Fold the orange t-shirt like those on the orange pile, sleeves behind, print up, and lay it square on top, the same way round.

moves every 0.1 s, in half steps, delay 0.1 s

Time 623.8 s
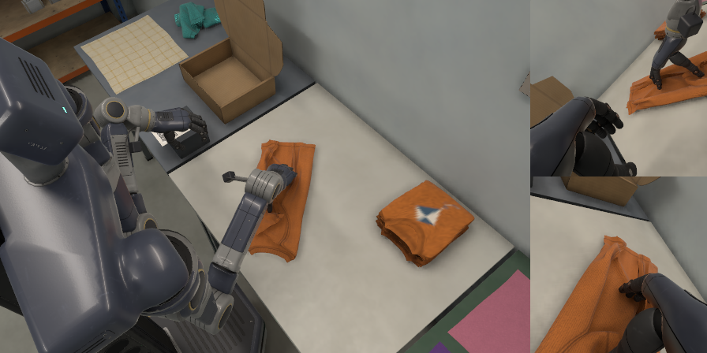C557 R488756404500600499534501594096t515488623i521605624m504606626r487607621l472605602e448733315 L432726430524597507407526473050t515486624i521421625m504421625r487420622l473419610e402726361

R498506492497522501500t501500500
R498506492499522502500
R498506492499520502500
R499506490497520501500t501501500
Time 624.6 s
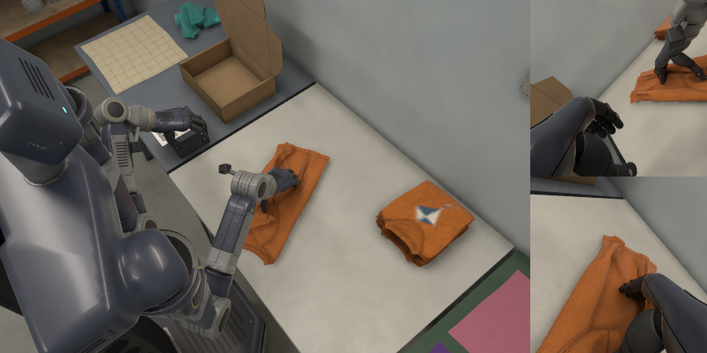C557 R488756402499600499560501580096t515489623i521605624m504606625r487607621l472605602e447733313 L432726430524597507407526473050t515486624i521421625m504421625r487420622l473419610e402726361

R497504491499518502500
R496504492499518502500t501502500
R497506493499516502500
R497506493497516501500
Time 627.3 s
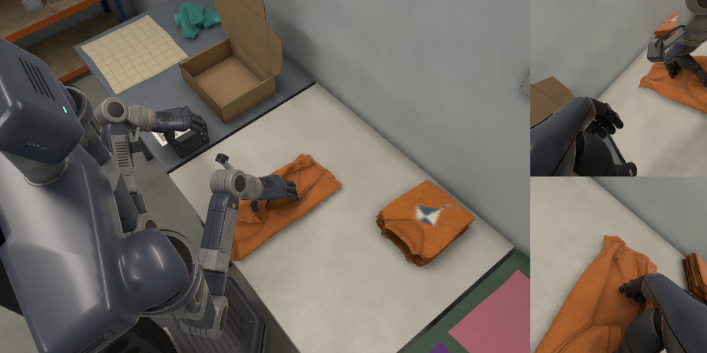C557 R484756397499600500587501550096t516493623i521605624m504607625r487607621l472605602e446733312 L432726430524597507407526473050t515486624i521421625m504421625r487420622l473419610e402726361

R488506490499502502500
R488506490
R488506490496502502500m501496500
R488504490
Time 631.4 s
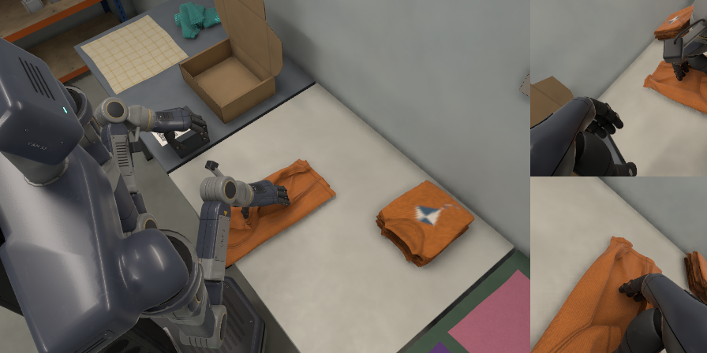C557 R478756393498600499584502554096t516492624i521605624m504608625r487607621l472605602e446734306 L432726430524597507407526473050t515486624i521421625m504421625r487420622l473419610e402726361

R493504496499496502500
hold
hold
hold
Rm500496501
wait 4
Rm501496501
hold
R497506498
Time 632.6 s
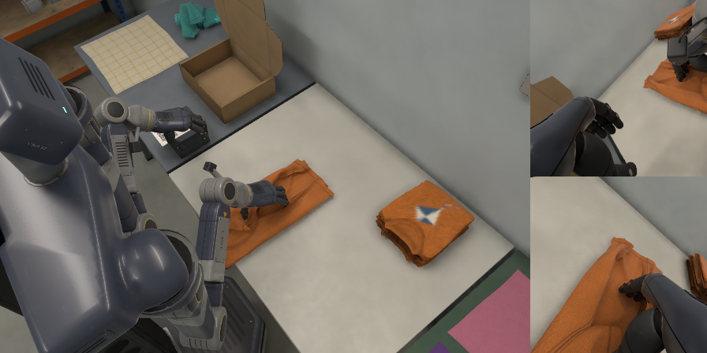C557 R477756393499600499583502555096t516492623i521605624m504606626r487607621l472605602e446734306 L432726430524597507407526473050t515486624i521421625m504421625r487420622l473419610e402726361

hold
hold
Rm500496501
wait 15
Rm501496502
hold
hold
hold
Rt501500500
Rm501496501
Rm500496500
hold
hold
hold
hold
Rt499500500m501497501
hold
hold
hold
hold
hold
Rt501500500m500497501
hold
hold
hold
hold
hold
Rt500501500
Rt499500500
hold
hold
hold
Rt500501500
hold
hold
hold
Rt501500500
hold
hold
Rm501497500
hold
hold
hold
hold
Rm500498501
hold
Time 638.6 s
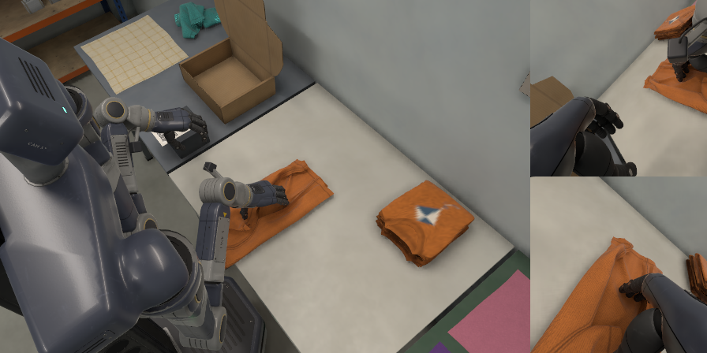C557 R477756393499600499583502555096t515492623i521605624m504606626r487607621l472605602e446734306 L432726430524597507407526473050t515486624i521421625m504421625r487420622l473419610e402726361

hold
Rm500497502
Rt499500500
hold
hold
hold
hold
Rt501500500
Rm500498500
hold
hold
hold
hold
hold
hold
Rm501498501
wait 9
Rm500497501
hold
hold
hold
hold
hold
R495504497t499500500
R493506493m500498501
R493506493
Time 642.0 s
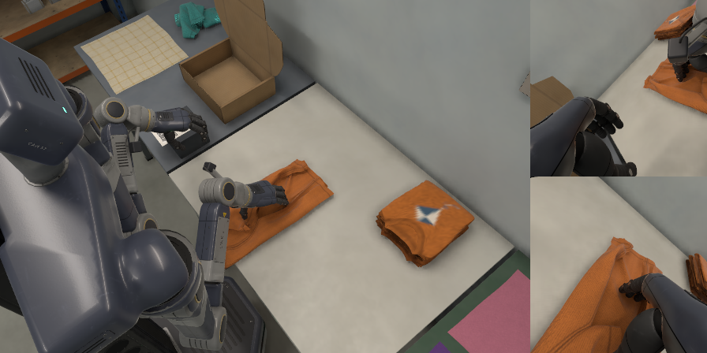C557 R477756393499600499583502555096t515492623i521605624m504607625r487607621l472605602e446734305 L432726430524597507407526473050t515486624i521421625m504421625r487420622l473419610e402726361

R492504494
R492502494t501500500m500496501
R496496495t501500500
R498486496m500496500
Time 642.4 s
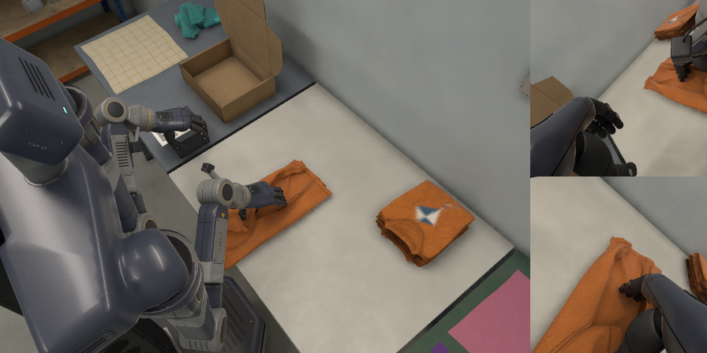C557 R476756392498600499583502555096t516492623i521605624m504606626r487607621l472605602e446734305 L432726430524597507407526473050t515486624i521421625m504421625r487420622l473419610e402726361

R498478499500500500500t499509504i500496501m500495500r500495500l500497502
R498476496501498498500t499519502i500488501m500489499r500487500l501491505
R500478493505494496500t499515501i500489500m500489499r500488500
R502480489506492494500t500506499i500492499m500489500r500488500l501491504
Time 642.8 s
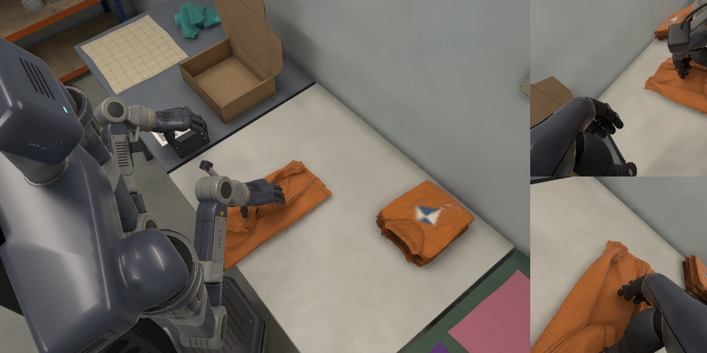C557 R476751391499600500582500557072t515508625i521593626m504595625r487595621l472597606e446734305 L432726430524597507407526473050t515486624i521421625m504421625r487420622l473419610e402726361

R502478487504492493500t500504499i500492499m500488500r500488500l500491503
R502476487504490493500t500500499i501500500m500499500r500494500
R500476486507488493500t501520498i500491501m500497500r500496500l500495501
R502478482507488493500t500502500i500496500m500496500r500497500l500496500
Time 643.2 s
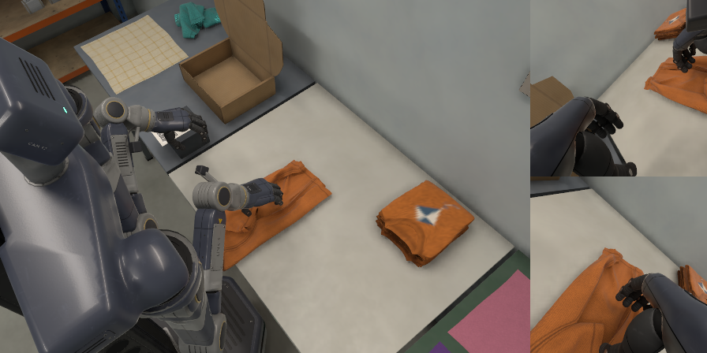C557 R477746389505600504577494563061t515512624i521588626m504588625r487586621l473588609e446733300 L432726430524597507407526473050t515486624i521421625m504421625r487420622l473419610e402726361

R500478481507488490500m500495500l500497500
R502482479509488489500t500496501m500499500
R501486477511488491500t500497500i500499500m500499500
R502490475514488490500t500498500i500498500
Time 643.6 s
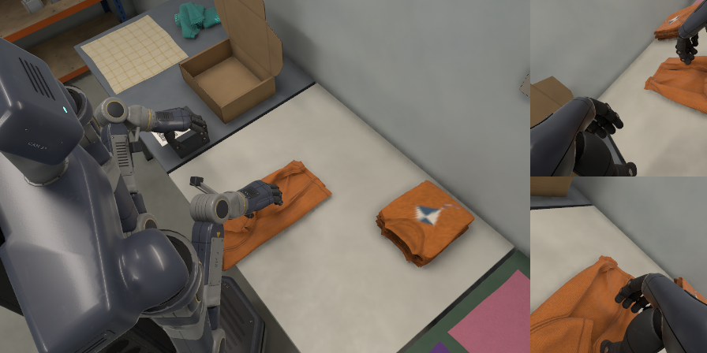C557 R478742384511599512570484569056t515514625i521584625m504584625r487583621l473585609e446732290 L432726430524597507407525473050t515486624i521421625m504421625r487420622l473419610e402726361

R500492474515486488500e508480422
R497492472518486488500
R497490472518486488500
R498492470518486488500
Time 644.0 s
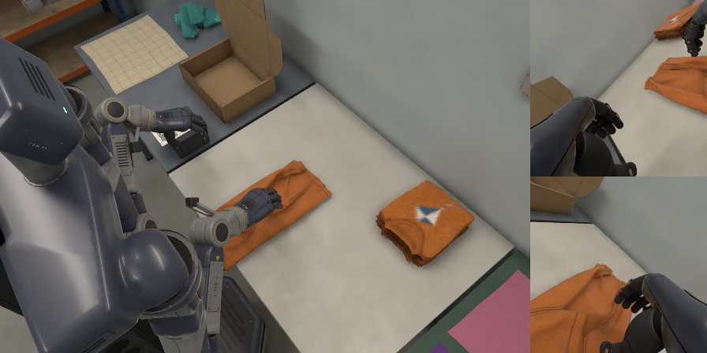C557 R478740379518595526560469574056t515511625i521582625m504583625r487583621l473585609e447726272 L432726430524597507407526473050t515486624i521421625m504421625r487420622l473419610e402726361

R497494469518486488500
R497496469517488489500
R495496471517488489500
R495496471517488489500
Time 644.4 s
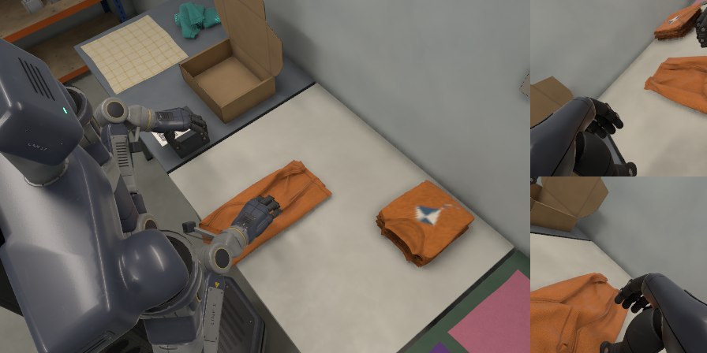C557 R478739373523589540549454574056t515511625i521582625m504583625r487583621l473585609e446715255 L432726430524597507407526473050t515486624i521421625m504421625r487420622l473419610e402726361

R495498471514488490500
R494498472514488490500
R495498475513488492500
R495500478513490492500
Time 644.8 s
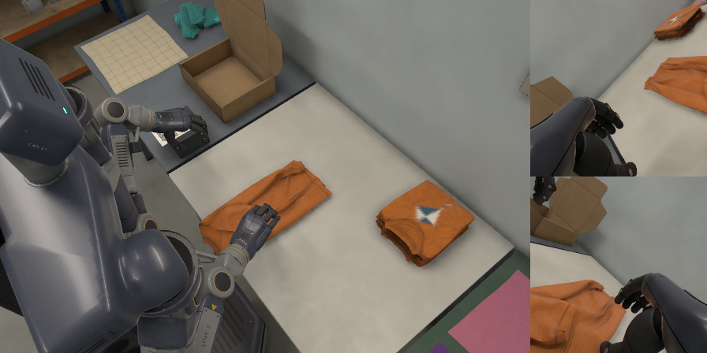C557 R477738367525582551539443573056t515511625i521582625m504583625r487583621l473585609e437704246 L432726430524597508407526473050t515486624i521421625m504421625r487420622l473419610e402726361

R495502478512492493500
R494500480509492494500
R494500484508492496500
R497500491
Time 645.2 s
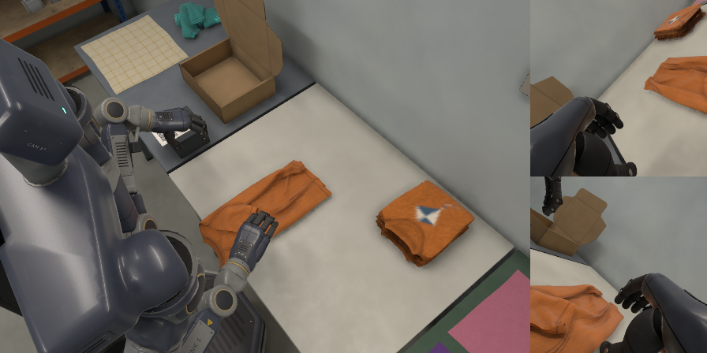C557 R476738363526577558531436570056t515511625i521582625m504583625r487583621l473585609e422700247 L432726430524597508407526473050t515486624i521421625m504421625r487420622l473419610e402726361

hold
R500500500
hold
B499500500
R498498499501500498500 B491499500
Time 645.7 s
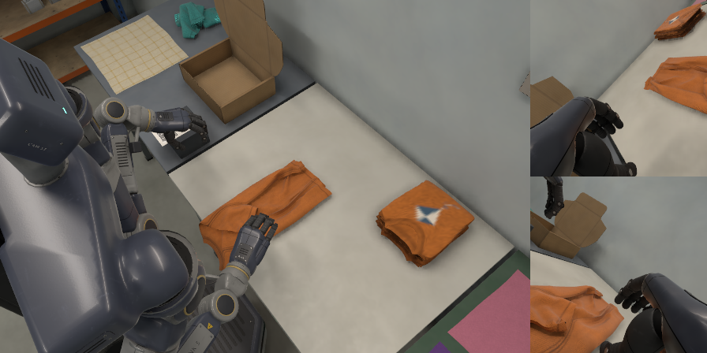C557 R476738363526577559531436570056t515511625i521582625m504583625r487583621l473585609e421699247 L432726430524597508407526473050t515486624i521421625m504421625r487420622l473419610e402726361

B476499500
R493498496 B461498500
B452497500
B450497500
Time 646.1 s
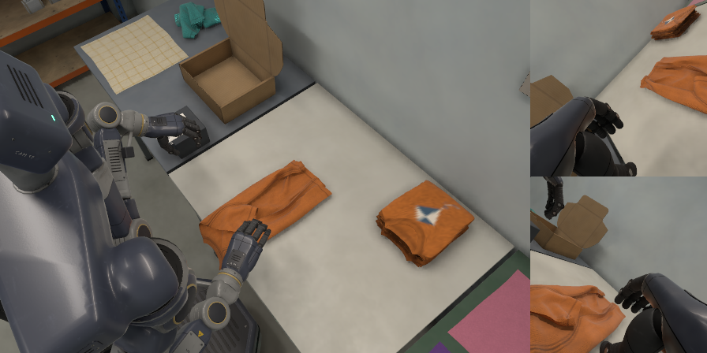C557 R467738355526577559531436570056t515511625i521582625m504583625r487583621l473585609e408699238 L423727423524597507407525473050t515486624i521421625m504421625r487420622l473419610e391726351

B455497500
B467498500
B483499500
hold
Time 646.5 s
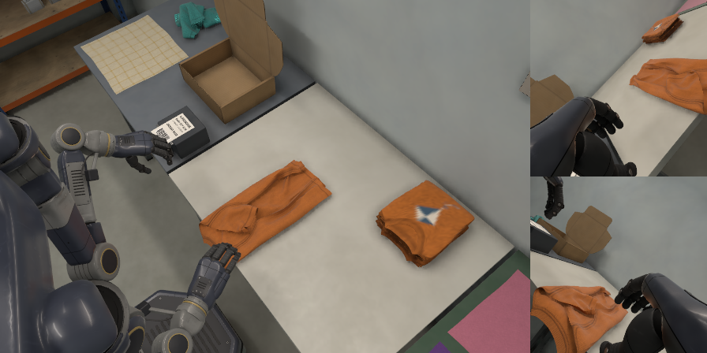C557 R452738343527576559531435570056t515511625i521582625m504583625r487583621l473585609e397699228 L408726410525597508407526473050t515486624i521421625m504421625r487420622l473419610e378726342

hold
hold
hold
R495498497
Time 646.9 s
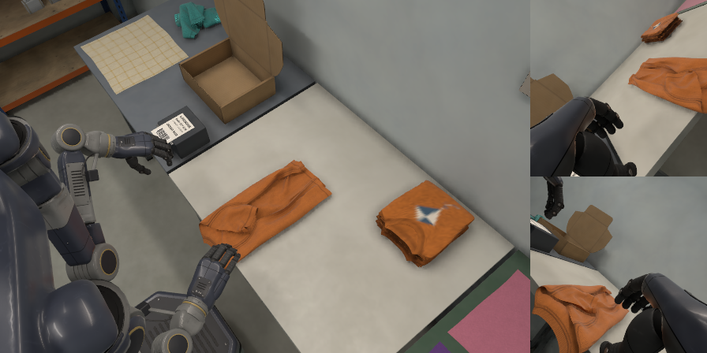C557 R453738344526577559531436570056t515511625i521582625m504583625r487583621l473585609e397699229 L409727412524597507407525473050t515486624i521421625m504421625r487420622l473419610e379726342

hold
hold
hold
hold
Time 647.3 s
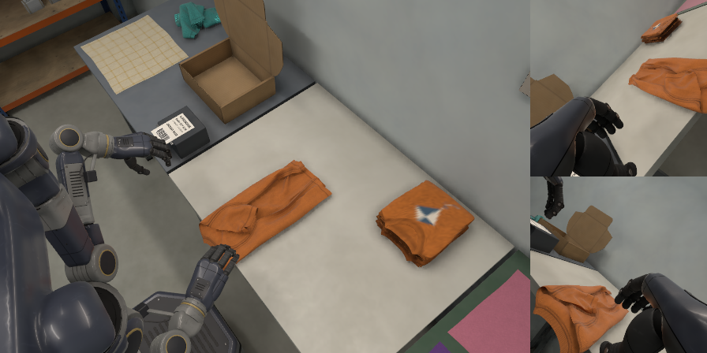C557 R453738344526576559531435570056t515511625i521582625m504583625r487583621l473585609e397699229 L409726411524597508407526473050t515486624i521421625m504421625r487420622l473419610e379726342

hold
L500502500
L501504498497500501500
L504506498496498502500e486502496
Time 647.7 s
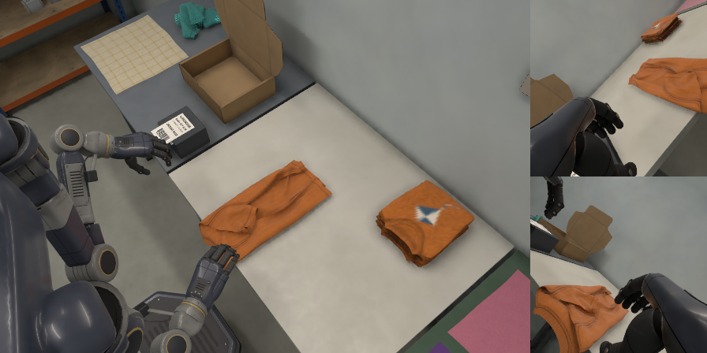C557 R453738344526576559531435570056t515511625i521582625m504583625r487583621l473585609e397699229 L409727411524597507407525473050t515486624i521421625m504421625r487420622l473419610e379726342

L507510497496498502500e481500492
L507512497496498502500e481500492
L508514496497498505500e479500491
L509514494497498505500e475500491
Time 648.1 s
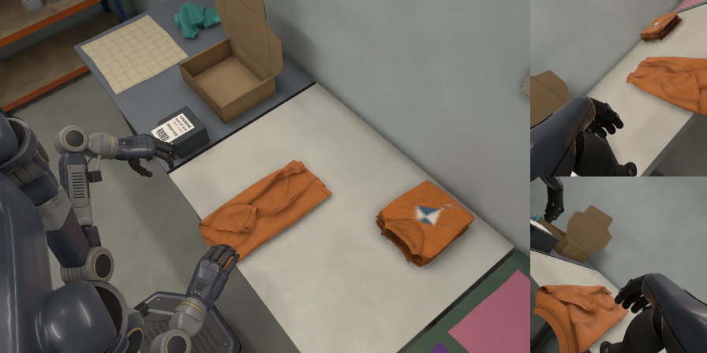C557 R453738344526576559531435570056t515511625i521582625m504583625r487583621l473585609e397699229 L410729410522597504407522471050t515486624i521421625m504421625r487420622l473419610e374726340

L511516495495498504500e472500491
L512518496497496505500e470502495
L512520496497496505500e466502494
L513520494497498505500e463500497
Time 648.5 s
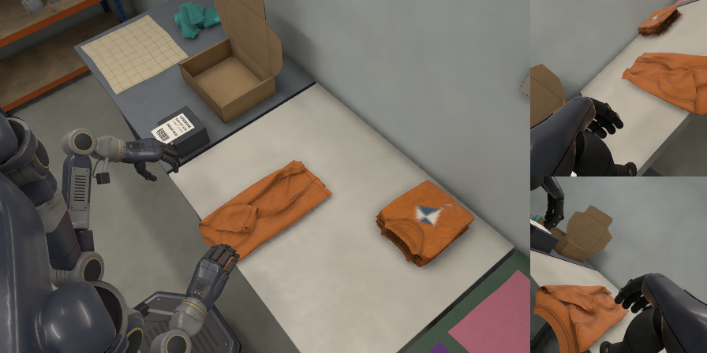C557 R453738344526576559531435570056t515511625i521582625m504583625r487583621l473585609e397699229 L413733409518598502407518468050t515486624i521421625m504421625r487420622l473419610e367726339

L516520494498498506500e462500499
L516522494500496507500e460502500
L519520493501498506500e457502503
L522518493502498504500e457500507
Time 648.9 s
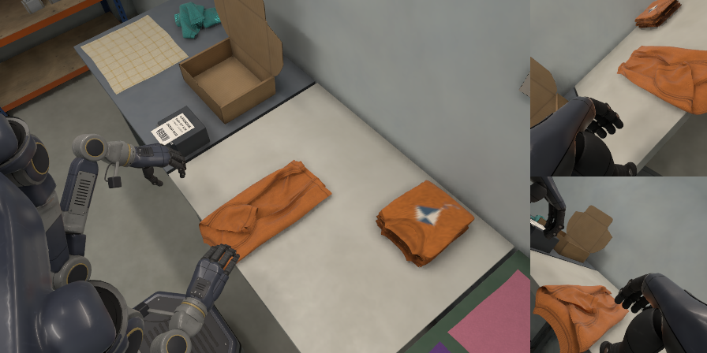C557 R453738344526576559531435570056t515511625i521582625m504583625r487583621l473585609e397699229 L416738408513599501407513466050t515486624i521421625m504421625r487420622l473419610e359727339

L522520493505496503500e455498506
L522520493504494501500e453496502
L521520490505490496500e450490496
L519522486506486492500e441482488
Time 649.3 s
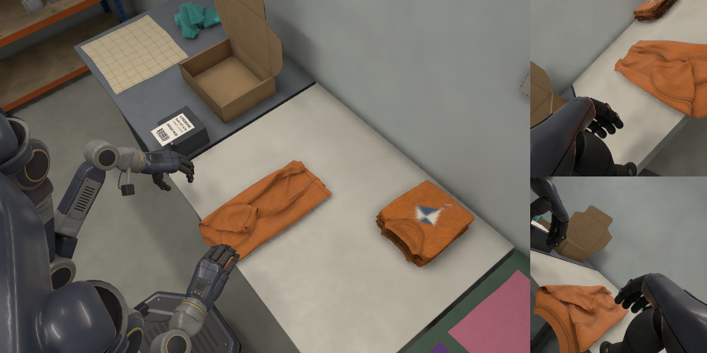C557 R453738344526576559531435570056t515511625i521582625m504583625r487583621l473585609e397699229 L421742406512599504408512463050t515486624i521421625m504421625r487420622l473419610e348726340

L515520484507484490500e432476487
L511518483508486488500e429470492
L507514483510490485500e426468499
L502510482511494483500e423468507
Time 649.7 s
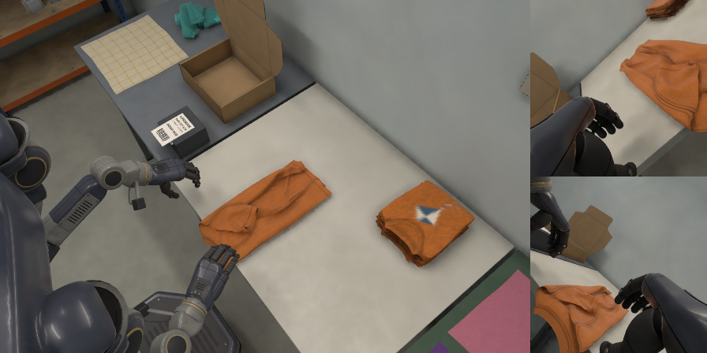C557 R453738344526576559531435570056t515511625i521582625m504583625r487583621l473585609e397699229 L425747403519598511414522454050t515486624i521421625m504421625r487420622l473419610e333720339

L502504479511500483500e426468518
L503500478512504482500e429468528
L502496475512508482500e433468533
L503492471510512481500e440468537
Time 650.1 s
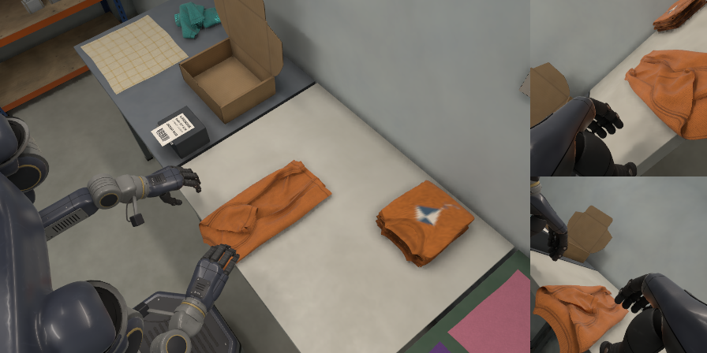C557 R453738344526576559531435570056t515511625i521582625m504583625r487583621l473585609e397699229 L426747398532593519417537458050t515486624i521421625m504421625r487420622l473419610e317713344

L501488469509516479500e445468543
L500488467508518481500e450470546
L500486467507520483500
L499486466504522483500
